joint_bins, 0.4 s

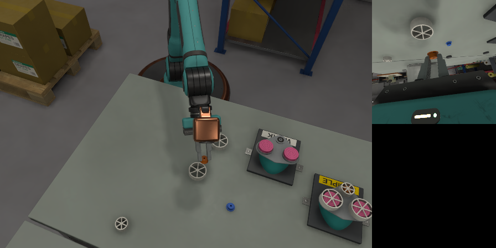R joints -13 -1 108 1 26 -1, 781 171 99, 71 17 -69, -24 97 0, 17. Camera 1244 164 884, -59 -6 -80, -11 99 0

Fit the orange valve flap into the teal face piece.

100 124 127 114 134 147 24
